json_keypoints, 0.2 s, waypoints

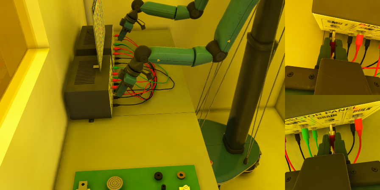R 615 -281 122, 50 0 -87, 0 -100 0, 12. L 616 257 121, 50 0 -87, 0 -100 0, 12. Base. Camera 550 1251 895, -3 -78 -62, -100 5 -2
{"right": {"points": [554.7, -281.0, 226.2, 614.6, -264.4, 122.3, 614.7, -296.7, 122.3]}, "left": {"points": [556.7, 257.0, 225.5, 616.5, 240.8, 121.4, 616.4, 273.1, 121.4]}, "base": [0.0, 0.0, 0.000]}

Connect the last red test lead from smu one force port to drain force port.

{"right": {"points": [562.9, -280.0, 225.8, 622.9, -266.5, 121.9, 623.0, -292.9, 121.9]}, "left": {"points": [565.9, 256.8, 226.1, 625.7, 243.7, 122.1, 625.6, 269.9, 122.0]}, "base": [0.1, 0.0, 0.000]}
